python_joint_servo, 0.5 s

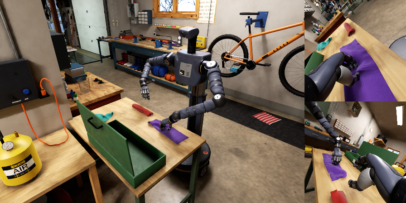R joints -24 73 -10 122 -27 21 89, 382 -203 168, 22 58 -78, 57 57 59, 46, tips 15 17 124, 21 77 125, 4 78 126, -13 78 122, -27 80 110. L joints 60 42 -95 89 105 -40 -63, 461 108 14, 0 -5 -100, 2 100 -5, 20, tips 16 -35 121, 21 -68 124, 4 -73 124, -13 -73 122, -27 -75 109. Torso joints 767. Base. Camera 1371 953 926, -59 -66 -46, -74 68 -2
right.servo_j([-0.426, 1.274, -0.172, 2.130, -0.469, 0.366, 1.554])
right.gripper.move(0.046)
right.move_thumb(0.015, 0.017, 0.124)
right.move_index(0.021, 0.077, 0.125)
right.move_middle(0.004, 0.078, 0.126)
right.move_ring(-0.013, 0.078, 0.122)
right.move_little(-0.027, 0.080, 0.110)
left.servo_j([1.050, 0.736, -1.649, 1.551, 1.835, -0.690, -1.099])
left.gripper.move(0.020)
left.move_thumb(0.016, -0.035, 0.121)
left.move_index(0.021, -0.068, 0.124)
left.move_middle(0.004, -0.073, 0.124)
left.move_ring(-0.013, -0.073, 0.122)
left.move_little(-0.027, -0.075, 0.109)
torso.move(0.767)
base.move(0.000, 0.000, 0.000)

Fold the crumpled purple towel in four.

right.servo_j([-0.418, 1.274, -0.179, 2.128, -0.471, 0.366, 1.558])
right.move_middle(0.004, 0.077, 0.125)
right.move_little(-0.027, 0.080, 0.109)
left.servo_j([1.033, 0.727, -1.641, 1.529, 1.850, -0.692, -1.124])
left.gripper.move(0.015)
left.move_thumb(0.015, -0.034, 0.122)
left.move_index(0.021, -0.064, 0.124)
left.move_middle(0.004, -0.067, 0.124)
left.move_ring(-0.013, -0.064, 0.122)
left.move_little(-0.028, -0.066, 0.109)
